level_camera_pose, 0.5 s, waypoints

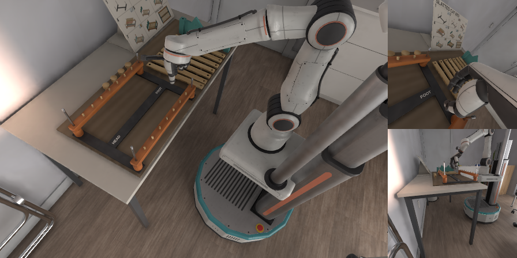R -39 722 734, 0 100 2, -2 -2 100, 32, tips 21 40 177, 34 93 178, 9 93 178, -14 57 94, -30 56 84. Base. Camera 1617, 7 84 54, 100 -8 0
R490680433500600502498498600032t500500500i500500500m500500500r500500500l500500500 B500500500

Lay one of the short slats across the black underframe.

R491689457502600505542495591032
